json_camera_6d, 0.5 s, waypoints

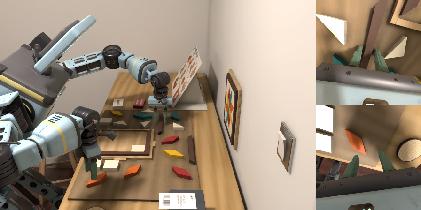R -234 235 1251, 1 92 39, 49 34 -81, 52. L 13 75 1746, 0 92 39, -100 -1 3, 32. Base. Camera 1600, -1 -92 -39
{"right": {"position": [-0.234, 0.235, 1.251], "rotation": [0.873, -0.200, 0.444, 0.487, 0.335, -0.807], "gripper": 0.052}, "left": {"position": [0.013, 0.075, 1.746], "rotation": [-0.032, 0.391, -0.920, -0.999, -0.009, 0.031], "gripper": 0.032}, "base": [0.000, 0.000, 0.000]}

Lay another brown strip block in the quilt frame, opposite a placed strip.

{"right": {"position": [-0.234, 0.235, 1.251], "rotation": [0.873, -0.200, 0.444, 0.487, 0.335, -0.807], "gripper": 0.052}, "left": {"position": [0.013, 0.075, 1.745], "rotation": [-0.035, 0.392, -0.920, -0.999, -0.009, 0.034], "gripper": 0.008}, "base": [0.000, 0.000, 0.000]}
